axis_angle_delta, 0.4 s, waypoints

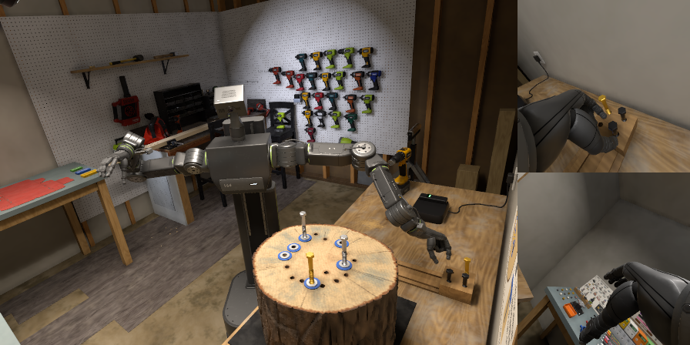R 420 -369 1191, 64 0 -77, 77 0 64, 81, tips 13 -10 103, 18 89 104, 3 90 105, -11 90 102, -24 88 86. L 434 714 834, 43 19 -88, 42 -91 1, 21, tips 12 -16 104, 13 -63 105, 6 -36 62, -9 -34 55, -18 -33 50. Base. Camera 1342 313 1566, -91 -17 -38, -13 98 -12

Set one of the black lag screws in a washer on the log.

right position: 0.0 0.0 0.0; thumb: 0.0 0.0 0.0
left position: -1.2 2.0 -1.9; rotation: 0.01 -0.08 1.00 5.0; gripper: 2.1; thumb: 0.0 0.0 0.0; middle: 0.0 0.0 0.0; ring: 0.0 0.0 0.0; little: 0.0 0.0 0.0
base: 0.0 0.0 0.0
